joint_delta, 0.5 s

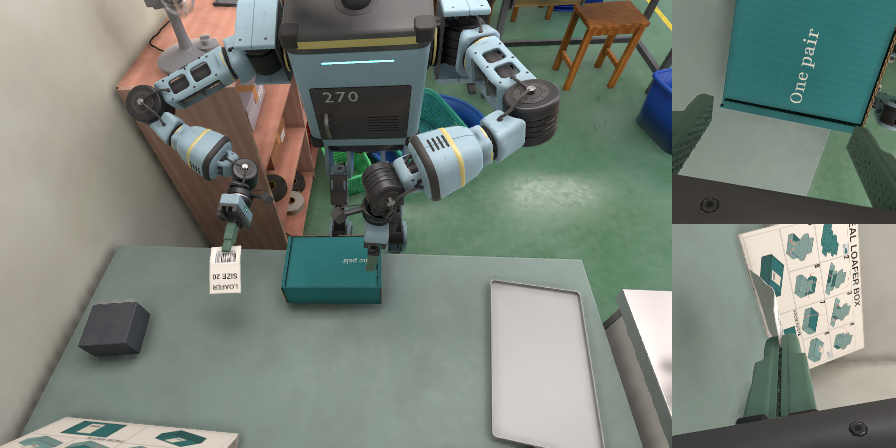R joints 79 69 -103 129 -29 -68 18, 489 -314 512, 98 -5 -21, 21 1 98, 0. L joints 112 20 -104 92 97 -70 -18, 481 34 515, 1 -14 -99, -100 -2 0, 100. Torso joints 481. Base. Camera 997 65 1280, -60 -12 -79, -8 99 -9

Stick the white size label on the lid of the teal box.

R465289506528521264423499 L498500500499500501499500 B500500500
